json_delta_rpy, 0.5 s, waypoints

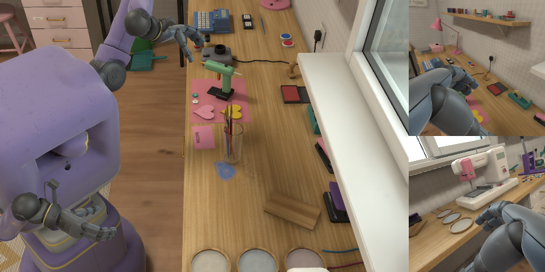R 446 -41 127, 22 84 -50, 97 -22 6, 83, tips 17 -11 104, 26 92 107, 7 92 107. L 343 428 419, 58 33 -74, 49 -87 0, 83, tips 17 11 104, 26 -92 107, 7 -92 107. Camera 1109 -321 1069, -51 52 -68, 72 70 0

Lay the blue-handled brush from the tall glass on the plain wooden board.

{"right": {"position": {"x": 3.9, "y": 0.0, "z": -41.2}, "rotation": {"roll": 0.1, "pitch": 1.2, "yaw": -0.1}}, "left": {"position": {"x": 0.2, "y": 0.3, "z": 0.3}, "rotation": {"roll": 0.1, "pitch": -0.1, "yaw": 0.0}}}
